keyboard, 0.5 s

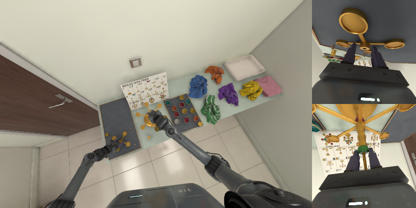R -42 819 241, -39 74 55, -81 0 -58, 30. L -320 1000 30, 46 74 48, -73 0 69, 46. Base. Head -6 69. Camera 1032, 0 93 36, 100 0 0

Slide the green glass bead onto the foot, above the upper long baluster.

R> z16 L> f1 x39
